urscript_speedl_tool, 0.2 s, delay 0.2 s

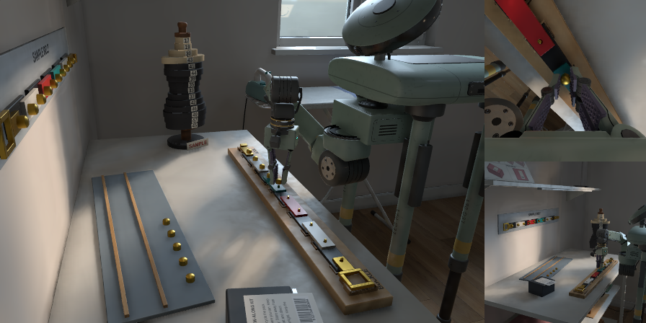R 112 445 1020, 0 100 0, -95 0 33, 16. Base. Camera 514, 1 37 93, 100 -2 0

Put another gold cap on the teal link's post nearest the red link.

speedl(in_tool([0.003, -0.004, 0.026, 0.00, 0.00, 0.00]), a=5)
rq_move(224)
set_base([0.000, 0.000, 0.00])
